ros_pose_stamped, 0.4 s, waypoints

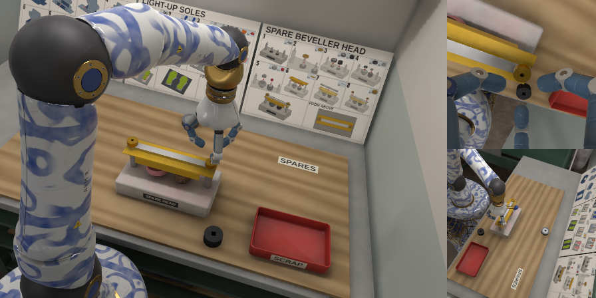R 427 -134 179, -1 0 -100, -15 -99 0, 39, tips 0 -28 132, 24 14 132, -24 14 132. Base. Camera -146 -237 721, 73 10 -67, 25 -96 13
pose: {position: {x: 0.4267, y: -0.1343, z: 0.1795}, orientation: {x: -0.997, y: 0.076, z: 0.003, w: 0.000}}
gripper: {position: 0.0394}
thumb: {thumb_x: 0.0000, thumb_y: -0.0275, thumb_z: 0.1321}
index: {index_x: 0.0241, index_y: 0.0140, index_z: 0.1323}
middle: {middle_x: -0.0240, middle_y: 0.0140, middle_z: 0.1323}
base: {forward: 0.0000, left: 0.0000, turn_left: 0.000}

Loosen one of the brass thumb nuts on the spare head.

pose: {position: {x: 0.4253, y: -0.1376, z: 0.1251}, orientation: {x: -0.997, y: 0.075, z: -0.002, w: 0.002}}
gripper: {position: 0.0396}
thumb: {thumb_x: 0.0000, thumb_y: -0.0276, thumb_z: 0.1321}
index: {index_x: 0.0250, index_y: 0.0138, index_z: 0.1325}
middle: {middle_x: -0.0249, middle_y: 0.0138, middle_z: 0.1326}
base: {forward: 0.0000, left: 0.0001, turn_left: 0.000}
